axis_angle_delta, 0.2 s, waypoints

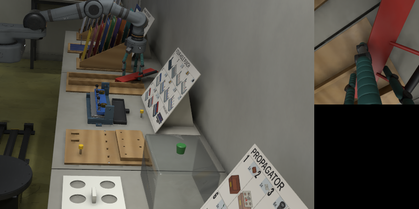R 720 41 36, -1 9 -100, 98 18 1, 81. Base. Camera 386 -2219 742, 20 91 -35, 98 -17 12

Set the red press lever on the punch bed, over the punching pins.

position: -1.0 -0.1 2.7; rotation: -0.61 -0.24 -0.76 0.1; gripper: 7.2
base: 0.0 0.0 0.0
